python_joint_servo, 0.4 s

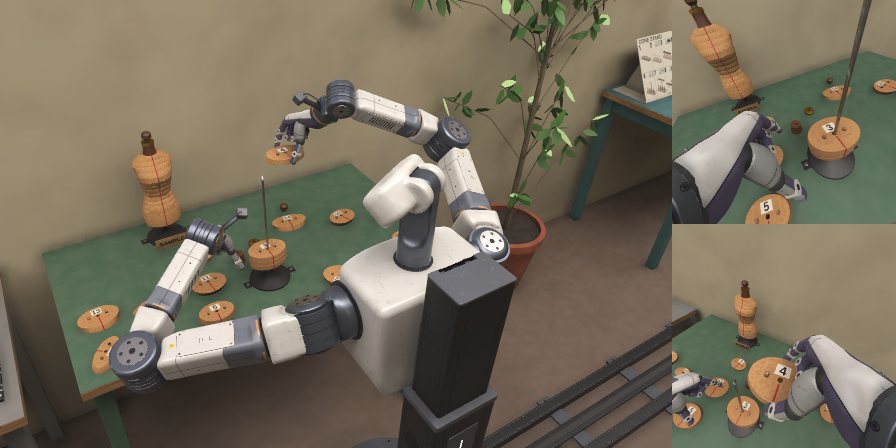R joints 112 23 -72 91 81 -81 77, 559 33 1169, 2 43 -90, 100 4 4, 49, tips 15 3 125, 15 89 126, 6 45 62, -10 43 56, -22 42 51. L joints 62 70 -52 122 73 -62 58, 519 220 928, 2 -42 -91, -100 2 -3, 64, tips 15 7 125, 15 -100 125, 6 -43 74, -10 -41 66, -21 -39 59. Torso joints 567. Base. Camera -626 592 1889, 69 -42 -59, -51 -86 1
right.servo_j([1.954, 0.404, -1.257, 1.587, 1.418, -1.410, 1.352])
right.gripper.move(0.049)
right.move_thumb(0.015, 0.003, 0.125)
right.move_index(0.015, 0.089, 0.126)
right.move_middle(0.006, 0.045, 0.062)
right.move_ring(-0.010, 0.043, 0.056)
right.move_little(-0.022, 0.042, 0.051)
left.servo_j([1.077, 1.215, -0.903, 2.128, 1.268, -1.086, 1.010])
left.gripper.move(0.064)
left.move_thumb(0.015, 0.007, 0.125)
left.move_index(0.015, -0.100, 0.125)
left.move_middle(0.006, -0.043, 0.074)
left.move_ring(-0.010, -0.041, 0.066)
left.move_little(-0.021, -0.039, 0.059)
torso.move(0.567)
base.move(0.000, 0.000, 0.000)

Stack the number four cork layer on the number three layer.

right.servo_j([1.981, 0.246, -1.304, 1.551, 1.362, -1.411, 1.503])
right.gripper.move(0.034)
right.move_thumb(0.015, 0.017, 0.125)
right.move_index(0.016, 0.076, 0.126)
right.move_ring(-0.011, 0.043, 0.055)
right.move_little(-0.022, 0.042, 0.050)
left.servo_j([1.077, 1.215, -0.904, 2.129, 1.267, -1.086, 1.012])
left.move_middle(0.006, -0.044, 0.074)
left.move_ring(-0.010, -0.041, 0.065)
